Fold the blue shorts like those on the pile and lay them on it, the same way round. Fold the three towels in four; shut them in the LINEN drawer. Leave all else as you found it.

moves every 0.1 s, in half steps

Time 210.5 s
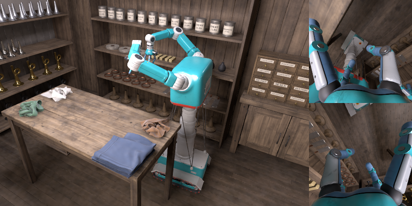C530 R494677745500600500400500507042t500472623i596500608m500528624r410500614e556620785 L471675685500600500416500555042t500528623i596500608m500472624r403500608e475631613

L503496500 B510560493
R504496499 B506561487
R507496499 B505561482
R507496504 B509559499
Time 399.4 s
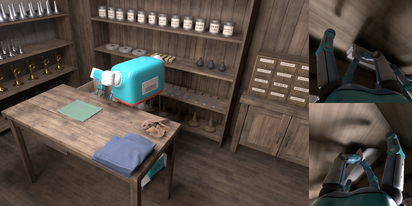C530 R408773724476587457440452436001t500492620i575500622m500506620r424500622e474716796 L372772745476587457561548564002t500506620i575500622m500491621r424500622e384693703

R508514512503500497500 L505514511
R507510507504500499500 L505510509
R506508503 L503506506503500500500
L501502501m500530475
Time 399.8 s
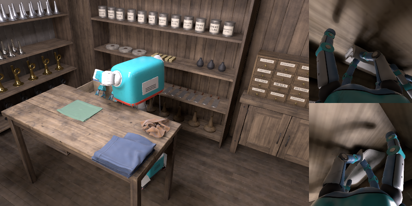C530 R409776726477588459439454435001t500492620i575500622m500506620r424500622e475717796 L374775747477588459561546565002t500506620i575500622m500491621r424500622e388696704

hold
hold
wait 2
R503498503 L501498501
R504498504 L504498504
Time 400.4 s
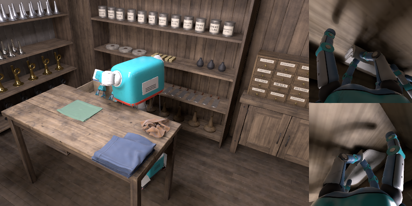C530 R410776727477588459439454435001t500492620i575500622m500506620r424500622e475717797 L374776747477588459561546565002t500506620i575500622m500491621r424500622e388696704

R504498504e501492507 L507498504
R504498504 L507498502500502500500
hold
R501498501
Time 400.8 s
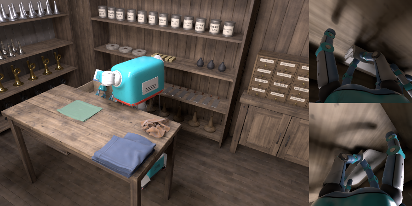C530 R410776728477588459439454435001t500492620i575500622m500506620r424500622e475716798 L375776748476588460561546564002t500506620i575500622m500491621r424500622e389697704

hold
hold
R500496500m500474478 L501496501m500529475
Rt500511492i506500497m500483487r495500497 Lt500489491i506500497m500520484r495500497
R500494500t500495500i512500494m500503499r488500493 L501494501t500506500i512500494m500500497r486500492
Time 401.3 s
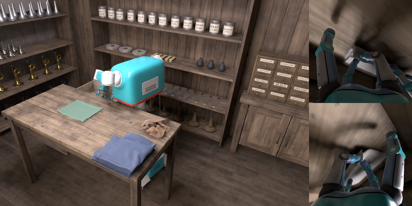C530 R410776728477588459439454435002t500491620i578500621m500506620r422500621e475716798 L374776748476588460561546564003t500507620i577500621m500491621r422500621e390697705

R500494500501500499500t500483502i516500491m500518503r485500491 L503492503501498499500t500519503i518500489m500484502r486500492
R500492500t500482503i513500491m500521504r486500491 L503492503t500520503m500481503r489500493
R499492501t500485503i508500494m500520504r489500492 L503492503t500517502i510500492m500481503r493500495
Rt500494501i506500495m500510502 L503492503t500506500i506500495m500491501
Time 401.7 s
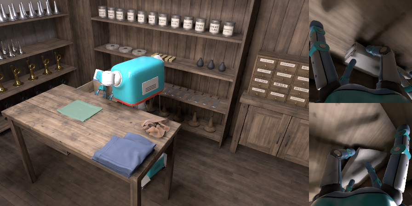C530 R410775728477589460439455435040t500473623i592500612m500526623r406500611e475715798 L374775748477589460561545565041t500528623i593500611m500474623r409500613e389696704

R500494503t500499500i505500496m500503500 L503492503m500497500r497500497
R501494501501500499500 L503492503t500498500m500501500r496500496
R500494500t500501500r499500499 L504492504501502499500
hold
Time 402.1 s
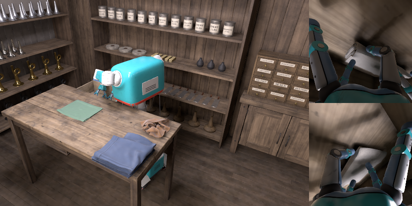C530 R410774729478589460438456435040t500473623i596500609m500527623r404500609e474714798 L374775749478589460561544565040t500527623i596500609m500473623r405500609e389696704

hold
hold
R503488500503500500500 L504484504503500500500
R501478501504500499500 L503474506504500499500
R501466504506502497500 L503460509506502497500
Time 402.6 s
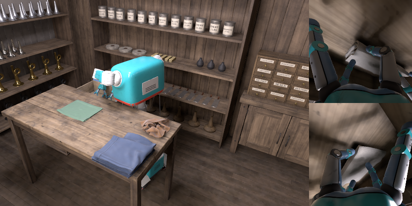C530 R410772729478590462438457434040t500473623i596500609m500527623r405500610e474713798 L374773749479590461561543566040t500526623i596500609m500473623r404500608e386694704

R501456504507502496500 L501452510507502496500
R500444503510500496500 L500440511510502496500
R499438501511500495500 L496436504510502496500
R496436496510500493500 L493434498511502495500
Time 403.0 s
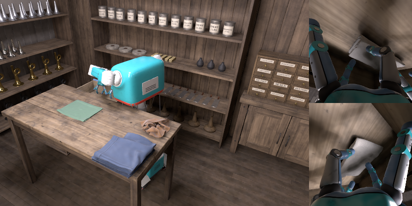C530 R410762730481593468437464432040t500473623i596500609m500527623r405500610e469706800 L374762751481593468563537568040t500526623i596500609m500473623r404500608e378684701

R495436491510500493500 L492434494510500493500
R495436489511500495500 L492434491510500493500
R493436487511500495500 L492436488510500493500
R493438487510500493500 L492436488510500493500
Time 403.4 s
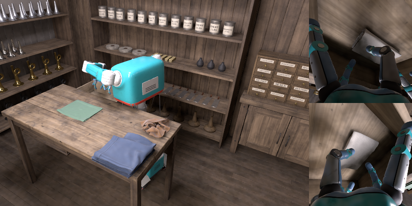C530 R408748728485596476435472429040t500473623i596500609m500527623r405500610e462697798 L372748750485596475565528570040t500526623i596500609m500473623r404500608e368674695

R493438487510500493500 L491436487510498493500
R493438487510500493500 L491436487511500495500
R493438487510500493500 L492436488511500495500
R495444489509500495500 L493442490509500495500
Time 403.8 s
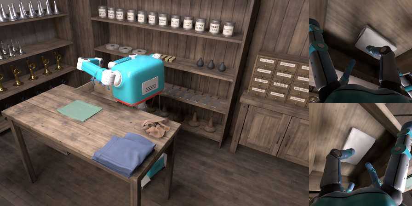C530 R407736725490598483434481428040t500473623i596500609m500527623r405500610e454688794 L370735747489598484566519573040t500526623i596500609m500473623r404500608e361665687

R496450490507500496500 L495450491506500495500
R496462493507500496500 L495462494504500496500
R497472494506500497500 L496472496506500497500
L499484496
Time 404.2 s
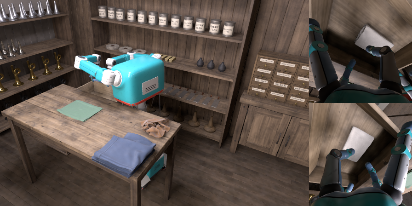C530 R406727724493599488433486427040t500473623i596500609m500527623r405500610e450681790 L369727746493599488567514573040t500526623i596500609m500473623r404500608e358660683

R501494499
hold
hold
R499486499503498500500t500496500m500504500 L500486497501498499500t500504500m500496500
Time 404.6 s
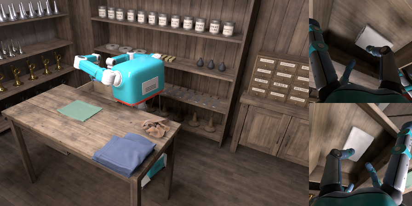C530 R406727724493599488434487426040t500473623i596500609m500527623r405500610e450681790 L369726746493599488566513574040t500527623i596500609m500473623r404500608e358660682

R496474498504496499500t500495500m500505500 L499474496503496497500t500505500m500495500
R493458496506494497500 L496458493507492496500
R492446497509490495500 L495446491510490496500
R487436498511488495500 L493434490511488495500
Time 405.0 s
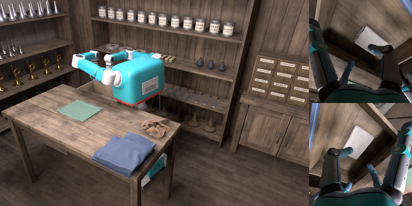C530 R405718724497600493438493422050t500468623i596500609m500532623r405500610e447675787 L368717745496600494562507578049t500531623i596500609m500469623r404500608e356656678

R483430499511486495500 L488432487511484495500
R476436506510480496500 L476438484509478495500
R470446515509474497500 L467450479506474497500
R465462524504470499500 L460466478503470497500
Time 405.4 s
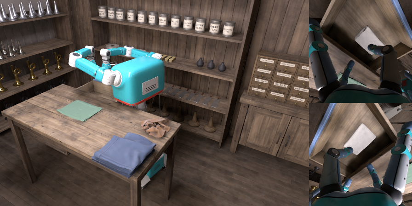C530 R399705726500600500451500413050t500468623i596500609m500532623r405500610e444665782 L362705741500600500548500588050t500531623i596500609m500468623r404500608e353651670

R465474527501470499500 L454474477501470499500
R464480529500470500500 L451478477500470500500
R462480527501470501500 L453480476499470501500
R462478527501470501500 L454478477499470501500
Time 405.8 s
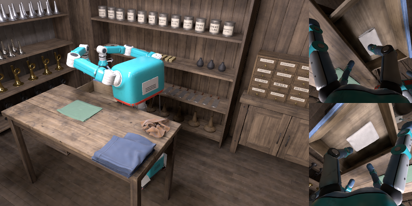C530 R390701732500600500472500404050t500468623i596500609m500532623r405500610e443663780 L351701737500600499527500596050t500531623i596500609m500468623r404500608e351649665

R465478527500470500500 L454478477500472500500
R468480524500472500500 L458480479500474500500
R472484523500476500500 L464484482501476501500
R480486516501482501500 L474486486501482501500
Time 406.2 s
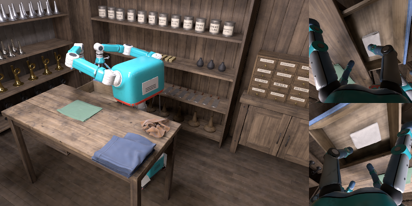C530 R384698738500600500491500400050t500468623i596500609m500532623r405500610e442661778 L342698733500600500508500600050t500531623i596500609m500468623r404500608e350648661

R487490509501488501500 L482490490500488500500
R493494504 L492494494
L499496499
hold
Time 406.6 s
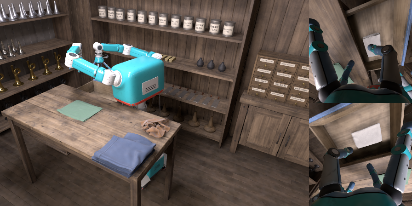C530 R382697739500600500495500400050t500468623i596500609m500532623r405500610e442660777 L340697732501600500504500600050t500531623i596500609m500468623r404500608e350648660

hold
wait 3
L503496497
hold
hold
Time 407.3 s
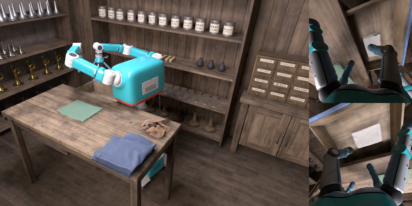C530 R382697739500600500495500400050t500468623i596500609m500532623r405500610e442660777 L341697732501600500505500600050t500531623i596500609m500468623r404500608e350648660

hold
R504496502 L504498502 B500502502
B499502508
R503498500 B499502519
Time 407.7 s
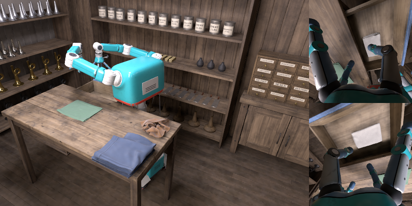C530 R382697738500600500496500400050t500468623i596500609m500532623r405500610e442660777 L341697731501600500504500600050t500531623i596500609m500468623r404500608e350648660

R502498496 L502496496 B498502532
R500498494500498500500 L500496494 B497503540
B497504549
L500496497 B497506557
